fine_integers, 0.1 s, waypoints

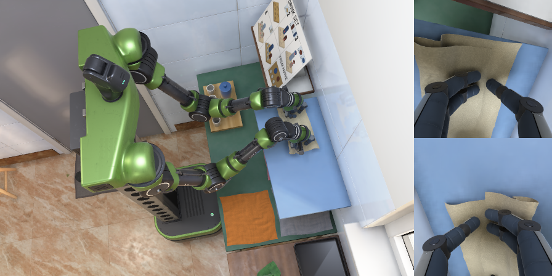R 663 -88 369, 25 -1 -97, -97 5 -25, 7, tips 0 -13 145, 12 11 146, -12 12 146. L 675 64 369, 24 1 -97, 97 8 24, 8, tips 0 13 146, 12 -12 146, -12 -12 146. Base. Camera 350 -612 1825, -6 40 -91, 98 -16 -13
66332,-8845,36922,-20346,21445,-2648,750,0,-1302,14539,1152,1131,14627,-1151,1185,14610,67475,6383,36912,20028,21793,2630,783,0,1330,14565,1151,-1156,14623,-1152,-1169,14631,0,0,0

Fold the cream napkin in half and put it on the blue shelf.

67061,-8723,36775,-20341,21449,-2579,950,0,-1329,14548,1152,1444,14736,-1151,1332,14688,67998,6489,36766,19980,21740,2740,1067,0,1301,14595,1151,-1463,14825,-1152,-1426,14727,0,66,2
